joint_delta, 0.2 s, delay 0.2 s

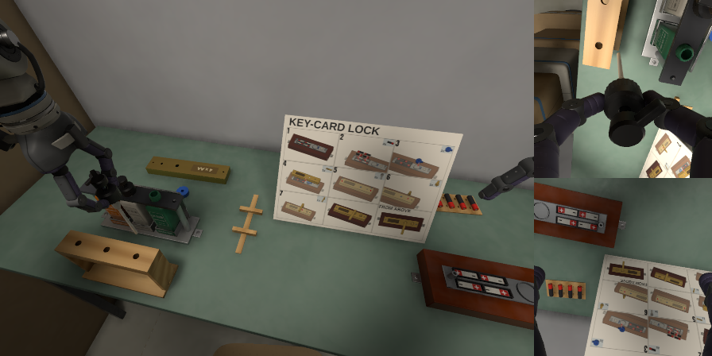R joints -18 138 37 119 -72 43 59, 310 -357 374, 0 0 -100, 0 100 0, 126, tips 0 -74 146, 0 74 147. L joints 134 47 -120 120 -72 28 -14, 338 291 299, 1 -10 -99, 100 8 0, 26, tips 0 22 145, 0 -20 146. Torso joints 616. Base. Head 3 49. Camera 94 4 633, 66 3 -75, 5 -100 0

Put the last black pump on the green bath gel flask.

R500499500501500500500500 L487465502447497470871485t500478491i500529487 B500500500
